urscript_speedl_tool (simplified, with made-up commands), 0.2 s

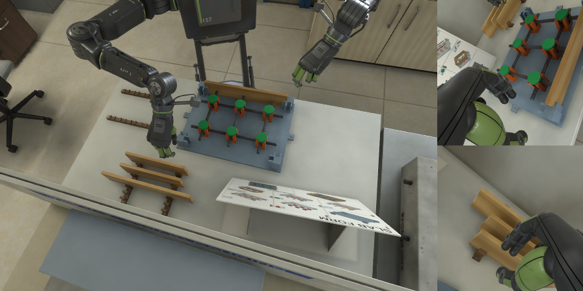R -228 786 388, 1 100 2, -27 2 -96, 24, tips 15 28 124, 24 66 125, 7 66 126, -10 40 66, -21 39 60. L 224 724 597, 0 100 -1, 82 0 57, 49, tips 15 -15 124, 24 -79 125, 6 -78 125, -10 -40 66, -22 -40 60. Base. Camera 916, -8 89 44, 100 9 0

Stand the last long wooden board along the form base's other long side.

right: speedl(in_tool([-0.106, 0.206, 0.003, -0.01, 0.00, 0.02]), a=5)
right: rq_move(194)
right: set_thumb([0.000, 0.000, 0.000])
right: set_index([0.000, 0.000, 0.000])
right: set_middle([0.000, 0.000, 0.000])
right: set_ring([0.000, 0.000, 0.000])
right: set_little([0.000, 0.000, 0.000])
left: speedl(in_tool([0.000, 0.000, 0.000, 0.00, 0.00, 0.00]), a=5)
left: rq_move(124)
left: set_thumb([0.000, 0.000, 0.000])
left: set_index([0.000, 0.000, 0.000])
left: set_middle([0.000, 0.000, 0.000])
left: set_ring([0.000, 0.000, 0.000])
left: set_little([0.000, 0.000, 0.000])
set_base([0.000, 0.000, 0.00])
